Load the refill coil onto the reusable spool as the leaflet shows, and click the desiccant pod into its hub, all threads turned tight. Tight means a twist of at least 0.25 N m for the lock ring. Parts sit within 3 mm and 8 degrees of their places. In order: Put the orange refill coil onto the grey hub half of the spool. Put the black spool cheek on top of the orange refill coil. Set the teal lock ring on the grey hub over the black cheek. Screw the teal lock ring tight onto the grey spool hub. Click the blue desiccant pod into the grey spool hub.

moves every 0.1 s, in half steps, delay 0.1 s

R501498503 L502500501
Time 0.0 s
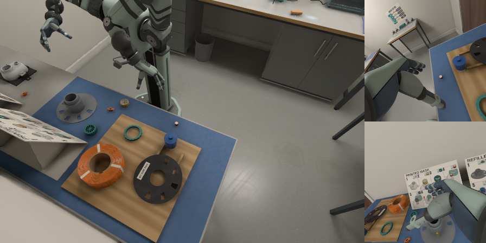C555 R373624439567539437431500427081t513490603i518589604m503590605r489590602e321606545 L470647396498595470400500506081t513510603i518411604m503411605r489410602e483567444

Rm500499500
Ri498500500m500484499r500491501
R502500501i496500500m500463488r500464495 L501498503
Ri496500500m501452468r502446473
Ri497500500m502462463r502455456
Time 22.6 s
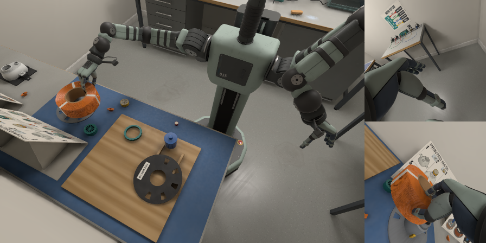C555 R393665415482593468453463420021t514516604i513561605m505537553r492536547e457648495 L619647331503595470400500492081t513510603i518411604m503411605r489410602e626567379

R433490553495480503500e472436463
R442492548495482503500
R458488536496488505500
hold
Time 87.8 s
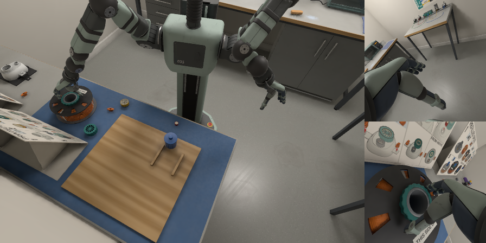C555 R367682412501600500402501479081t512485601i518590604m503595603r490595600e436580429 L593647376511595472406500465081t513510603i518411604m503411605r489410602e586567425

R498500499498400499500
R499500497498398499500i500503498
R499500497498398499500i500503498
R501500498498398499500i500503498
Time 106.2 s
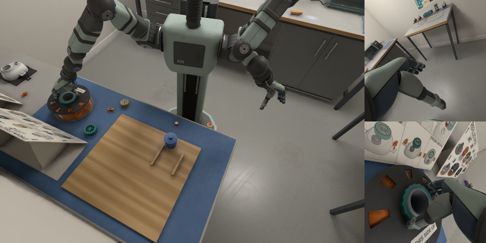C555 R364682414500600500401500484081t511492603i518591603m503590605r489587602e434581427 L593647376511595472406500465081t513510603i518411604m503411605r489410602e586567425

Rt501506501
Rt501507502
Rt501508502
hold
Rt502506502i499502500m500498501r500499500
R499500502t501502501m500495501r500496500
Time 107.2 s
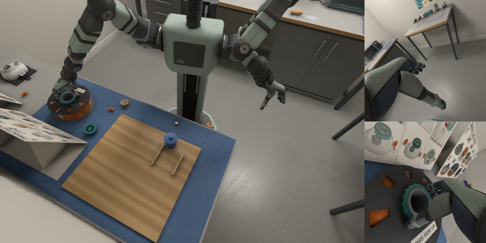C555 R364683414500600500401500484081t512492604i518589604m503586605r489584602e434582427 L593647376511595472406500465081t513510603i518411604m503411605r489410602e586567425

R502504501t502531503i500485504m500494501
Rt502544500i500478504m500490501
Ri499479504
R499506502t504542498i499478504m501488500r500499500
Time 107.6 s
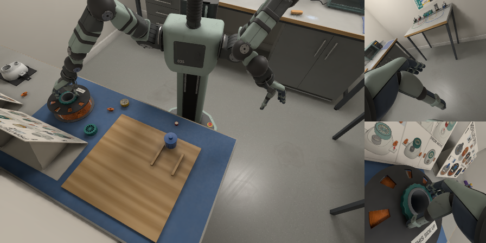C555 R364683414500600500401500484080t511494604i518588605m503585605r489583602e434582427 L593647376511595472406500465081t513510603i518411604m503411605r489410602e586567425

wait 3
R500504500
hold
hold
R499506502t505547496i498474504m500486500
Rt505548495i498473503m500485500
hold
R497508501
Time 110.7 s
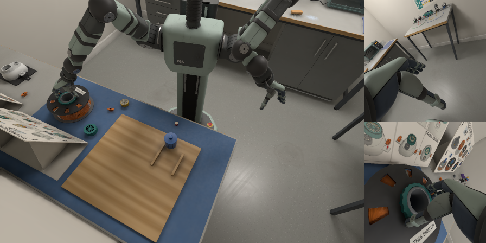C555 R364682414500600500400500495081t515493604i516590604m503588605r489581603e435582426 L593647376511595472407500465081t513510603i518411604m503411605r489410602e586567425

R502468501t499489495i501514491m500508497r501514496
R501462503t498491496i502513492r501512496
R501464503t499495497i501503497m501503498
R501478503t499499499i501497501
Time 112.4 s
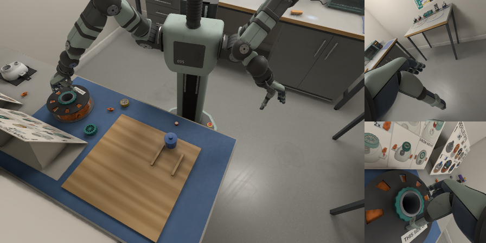C555 R364674414500600500400500495061t513489603i513589604m505537567r492534560e439578429 L593647376511595472406500465081t513510603i518411604m503411605r489410602e586567425

R541496484496490499500t500510501i500495501
R579496468495482496500t500512501i500492501
R597496463495478496500t500512500i500491501
R599496462495478496500t499511500i499490500
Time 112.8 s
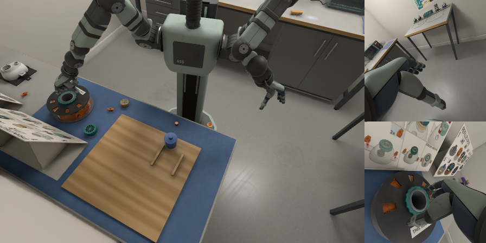C555 R373674410502600498401501488050t513498604i513584605m505537563r492534556e445576429 L593647376511595472407500465081t513510603i518411604m503411605r489410602e586567425

R598496461493478496500t499512500i499489500
R596496461493478496500t500507500i500489500
R596496461495476496500t500507500i500489500
R596498461495476496500i500494500
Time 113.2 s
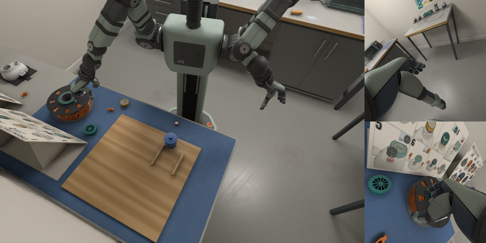C555 R394673400505600494404503471031t512511604i512571605m505537563r492534556e458572431 L593647376511595472407500465081t513510603i518411604m503411605r489410602e586567425

R596498461493478496500t500502500i500495500
R595498463493478496500t500502500i500497500e537490521
R595498463495478496500t500503500i500495500e511484531
R593496462493478496500t501515497i501484497m500500498r500500498e495484532
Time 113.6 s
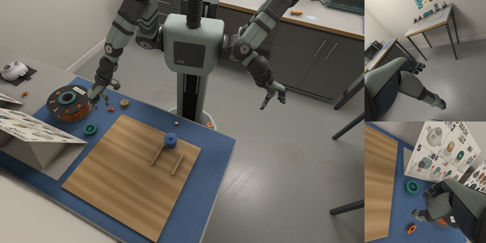C555 R416673391508599491411503454023t512514604i513564605m505536563r492534556e470570434 L593647376511595472407500465081t513510603i518411604m503411605r489410602e585567425

R593496462494478494500t500501500i500499500m501500500r499500500e496488524
R594498460496476494500i500503500m500500501r500500501e489492515
R596498459493476496500m500500501r500500501e487496506
R596496461493478496500e490498499
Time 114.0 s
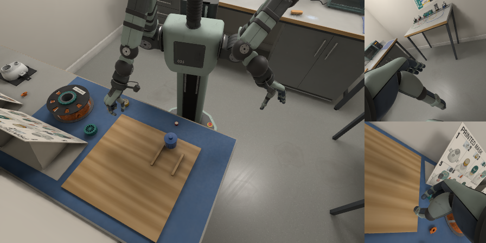C555 R437673382514598489420504440016t513520604i513559605m506536562r491534555e469568440 L593647376511595472406500465081t513510603i518411604m503411605r489410602e585567425

R594496460493478496500e491502490
R593498462495476496500e492506485
R596498461495476496500e490510480
R596496461493478496500e498512476
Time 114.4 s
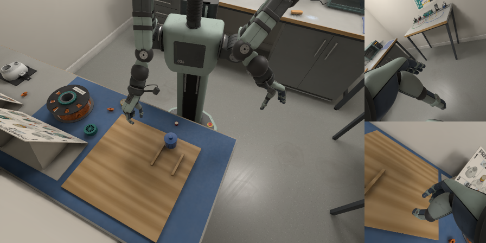C555 R458672372518597487432503426021t512516604i513562605m505536562r492534556e468568439 L593647376511595472407500465081t513510603i518411604m503411605r489410602e586567425

R593498462493478496500e498516470
R593498462493478496500e503518467
R596496461493478496500e502522463
R588496464495478496500e509522467
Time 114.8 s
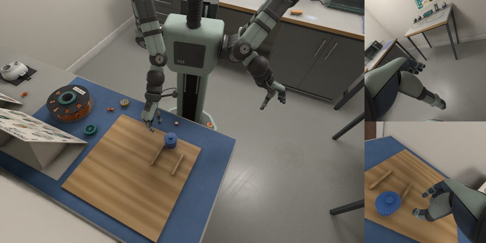C555 R480672363523596486446501416021t512516604i513562605m505536562r492534556e467571433 L593647376511595472407500465081t513510603i518411604m503411605r489410602e586567425

R553498480497486497500e509514480
R516498495
hold
hold
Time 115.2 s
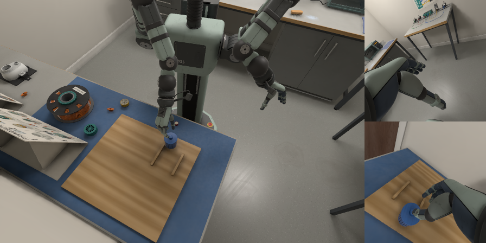C555 R493671358526596487455500411021t512516604i513562605m505536562r492534556e469574429 L594647376510595472407500465081t513510603i518411604m503411605r489410602e586567425

hold
hold
R497500501
hold
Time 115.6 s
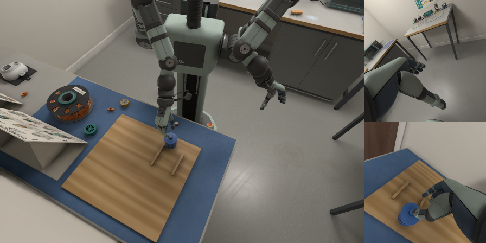C555 R492671358527595487455500411021t512516604i513562605m505536562r492534556e469574429 L593647376511595472406500465081t513510603i518411604m503411605r489410602e586567425

hold
hold
R497532508
R497562514
R499558510
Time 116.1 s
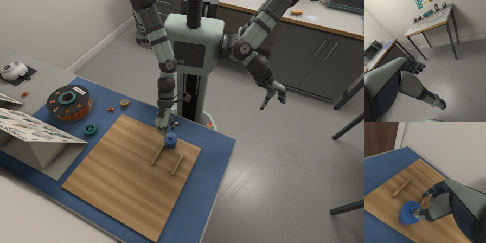C555 R492676358527595486455500411021t512516604i513562605m505536562r492534556e469575427 L593647376511595472406500465081t513510603i518411604m503411605r489410602e586567425

R498538506e499524472
R497518503e491516482
Re494506492
hold
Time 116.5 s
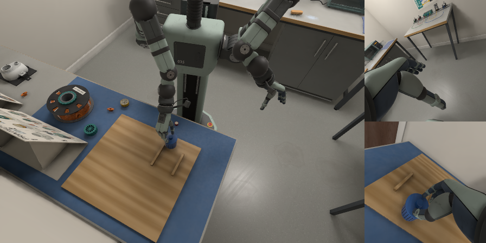C555 R492683359527595487455500411021t512516604i513562605m505536562r492534556e470580421 L593647376510595472406500465081t513510603i518411604m503411605r489410602e586567425

hold
Rt501502500
Rt501505500i500496500
Rt500505500
Rt500505500
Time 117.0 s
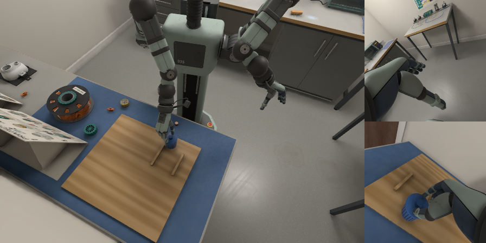C555 R492683359527595486455500411017t513519604i513561605m505536562r492534556e470580421 L593647376511595472406500465081t513510603i518411604m503411605r489410602e586567425

Rt500504500i500497500
Rt500504500i500497500
Rt500504500i500497500
Rt500504500i500497500
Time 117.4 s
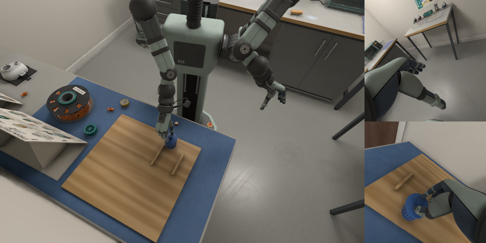C555 R492683359527595486455500411011t513523604i513557605m505536562r492534556e470580421 L593647376511595472406500465081t513510603i518411604m503411605r489410602e586567425

Rt500504500i500497500
Rt500504500i500497500
Rt500502500i500496500
Rt500503499i500497499
Rt501512496i502489497m500500498r500500498
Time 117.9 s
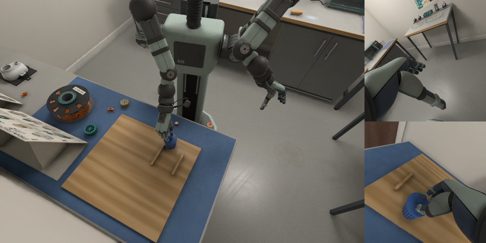C555 R492683359527595486455500411006t513527605i513555605m505536562r492534556e470580421 L593647376511595472406500465081t513510603i518411604m503411605r489410602e586567425

Rt502520492i503482493m500500497
R499496502t502522491i503480492r500500497
R499476502i503480492m500500497
R499454502m500500497r500500498
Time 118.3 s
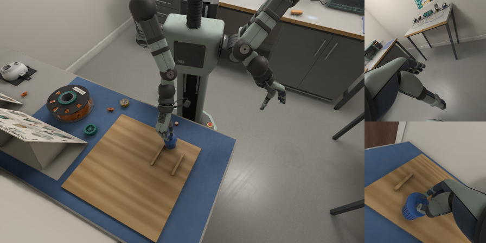C555 R492683359527595487455500411004t513529604i513553605m505536560r492534554e470580421 L593647376511595472406500465081t513510603i518411604m503411605r489410602e586567425

R499432504r500500498
R496416505i501479491m500500497r500500498
R484412509500506500500
R470422515500514500500t506519492m500500497r500500498
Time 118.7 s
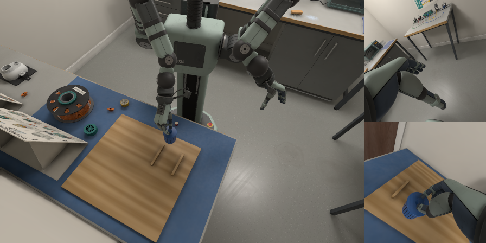C555 R491667359527595486454500411003t511530604i514554605m505537556r492534551e466573430 L593647376511595472407500465081t513510603i518411604m503411605r489410602e586567425

R442452527500526500500
R418480536500538500500
R406494540500544500500t503520492m500501499r500501498e471492522
R406498542500544500500e456498511
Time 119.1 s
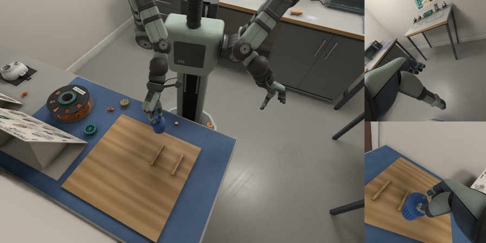C555 R477658365523595481435500424004t514529604i513553605m505537554r492534549e462567441 L593647376510595472406500465081t513510603i518411604m503411605r489410602e586567425

R406500542500544500500e448502504
R406500540499544502500e453504503
R406500540499544502500t501520492m500501499r500501499e451508502
R408498541500544500500e458506505
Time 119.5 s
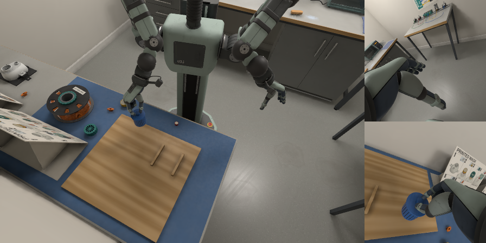C555 R456658374515595474414500450004t514529604i513553605m505537553r492535548e452567443 L593647376511595472406500465081t513510603i518411604m503411605r489410602e586567425

R408498541500544500500e470502509
R408498541499544502500
R408500541500544500500
R408500541500544500500
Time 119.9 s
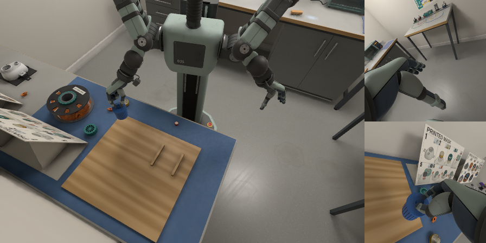C555 R435658383506595470402500481004t514529604i513553605m505538552r492536547e444567446 L593647376511595472407500465081t513510603i518411604m503411605r489410602e586567425

R409498539500544500500
R407498538500544500500
R409498539502544501500
R409498539501544503500
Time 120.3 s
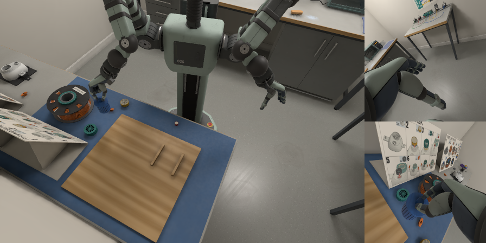C555 R414659391496595470401501515004t513529604i513553605m505538552r492536547e437568449 L593647376511595472406500465081t513510603i518411604m503411605r489410602e586567425

R409500539499544502500
R411500539500544500500
R408498541500544500500
R409498539500544500500
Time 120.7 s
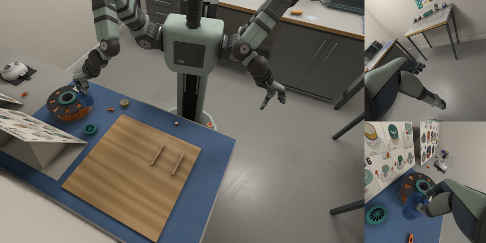C555 R396659398487595473410500543004t513529604i513553605m505538552r492536547e431571449 L593647376511595472406500465081t513510603i518411604m503411605r489410602e586567425

R409498539499544502500
R409498539499544502500
R411500538502544501500e483524469
R416500535502542501500e492524461
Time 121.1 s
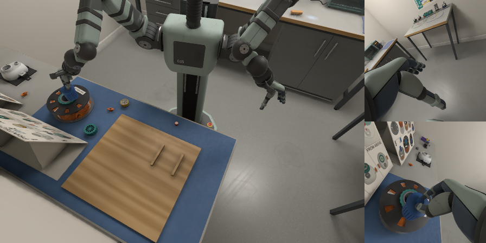C555 R373659408478595479433501574004t513529604i513553605m505538552r492536547e425575446 L593647376511595472406500465081t513510603i518411604m503411605r489410602e586567425

R449496521499526502500e496516473
R485496508e499506491
hold
hold
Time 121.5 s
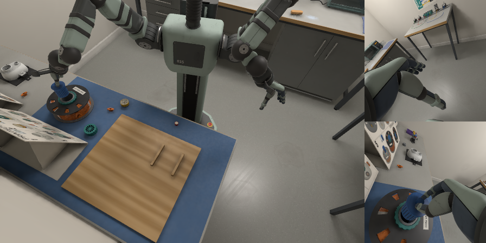C555 R363659412475595483445500584004t513529604i513553605m505538552r492536547e423578442 L593647376511595472406500465081t513510603i518411604m503411605r489410602e586567425

hold
hold
hold
R504498499
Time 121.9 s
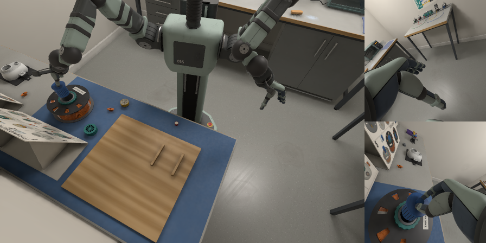C555 R363659412475595483445500584004t513529604i513553605m505538552r492536547e423578442 L593647376511595472406500465081t513510603i518411604m503411605r489410602e586567425

hold
hold
hold
R503514505502500501500
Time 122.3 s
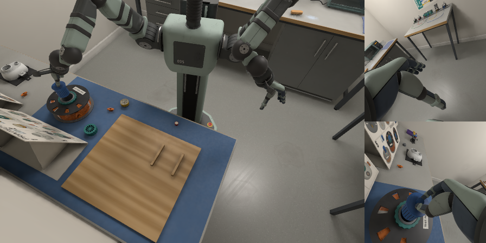C555 R364659412475595483445500583004t513529604i513553605m505538552r492536547e424578441 L593647376511595472406500465081t513510603i518411604m503411605r489410602e586567425

R504528508
R503528505
R501520503
R501516503
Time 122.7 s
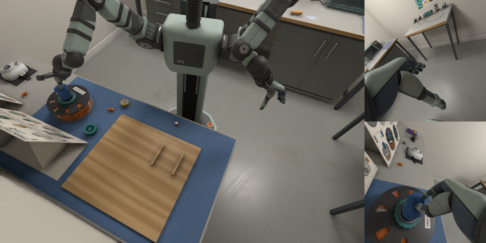C555 R364664412475595484445499583004t513529604i513553605m505538552r492536547e422580440 L593647376511595472406500465081t513510603i518411604m503411605r489410602e586567425

R501516503503500499500
R502520501507500492500
R500524500510500482500t501520492
R496524499511500479500
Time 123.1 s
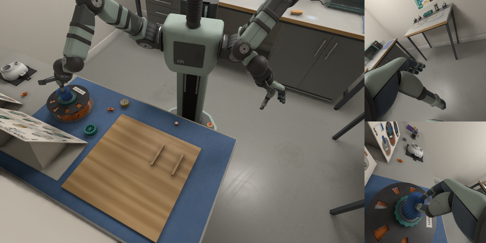C555 R364669412479597488445499583005t513529604i513553605m505538552r492536547e421583438 L593647376511595472406500465081t513510603i518411604m503411605r489410602e586567425

R496524499514500477500
R498524499514500477500
R498520499513500481500
R500512500506500487500
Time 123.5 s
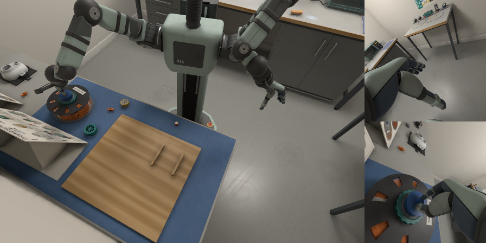C555 R364675412496600498445500583005t513529604i513553605m505538552r492536547e419589431 L593647376511595472406500465081t513510603i518411604m503411605r489410602e586567425

hold
R503498503
hold
hold
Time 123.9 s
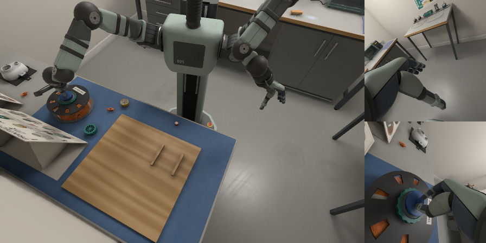C555 R364676412500600499445501583005t513529604i513553605m505538552r492536547e419591429 L593647376511595472406500465081t513510603i518411604m503411605r489410602e586567425

R502502501
R501508503
R501510503
R501510503
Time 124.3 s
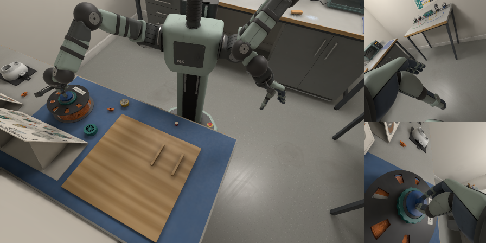C555 R364677412500600499445501583005t513529604i513553605m505538552r492536547e418592429 L593647376511595472407500465081t513510603i518411604m503411605r489410602e586567425

R501508503502500501500
R502508501
R502512501
R501516503
